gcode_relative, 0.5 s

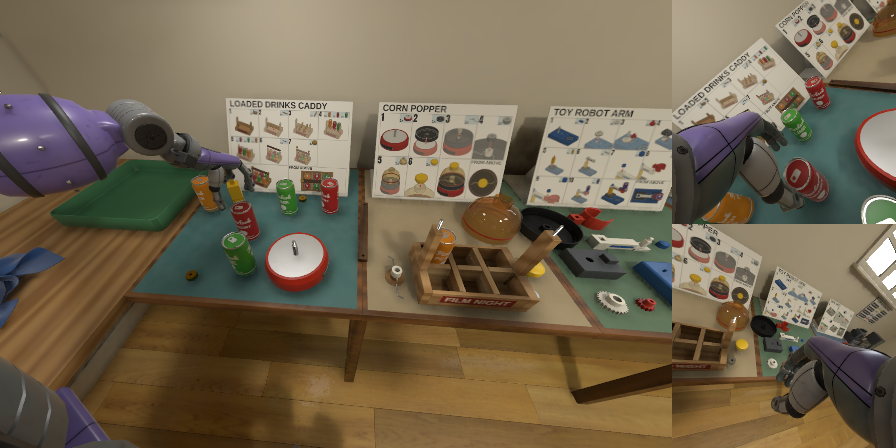R 448 -319 266, 1 0 -100, 98 -17 1, 22, tips 15 28 125, 23 65 125, 6 65 125, -10 40 66. L 446 473 147, 0 -1 -100, -100 -2 0, 71, tips 15 -4 125, 24 -90 126, 6 -90 126, -10 -41 66. Base. Head 29 44. Camera 175 40 479, 63 35 -69, 49 -87 0

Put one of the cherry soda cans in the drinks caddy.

T2 G91 G1 X-1.3 Y-0.7 Z-25.1 A0.4 B0.3 C-0.5 S71.3
